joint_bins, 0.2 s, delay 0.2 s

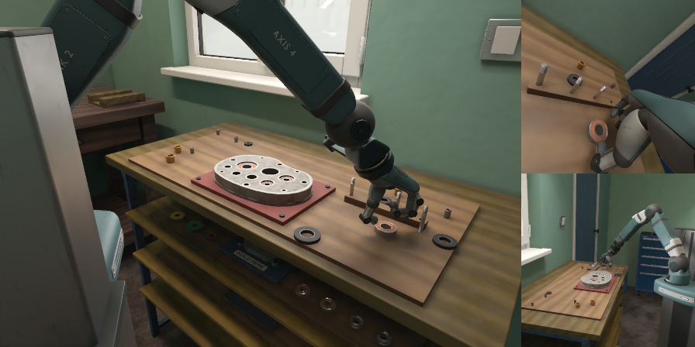R joints 92 31 104 8 0, 54 -597 34, 0 0 -100, -3 -100 0, 32, tips 16 14 108, 16 79 109, 6 44 74. Torso joints 552. Base. Camera -421 -224 385, 88 -22 -41, -24 -97 1

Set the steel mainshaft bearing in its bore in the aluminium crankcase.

128 131 128 125 128 86 128 128 128 128 128 128 128 128 128 128 128 128 128
